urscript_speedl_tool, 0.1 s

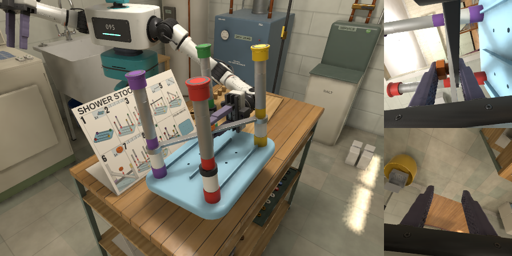R -648 250 939, -15 91 -39, 93 0 -36, 54. L 46 409 605, -67 3 -74, 13 99 -8, 35. Base. Camera 618, 0 55 83, 100 0 0

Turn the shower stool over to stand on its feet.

speedl(in_tool([0.000, 0.000, 0.000, 0.00, 0.00, 0.00]), a=5) # right
rq_move(147) # right
speedl(in_tool([-0.035, -0.099, -0.065, -0.10, -0.01, 0.66]), a=5) # left
rq_move(254) # left
set_base([0.000, 0.000, 0.00])
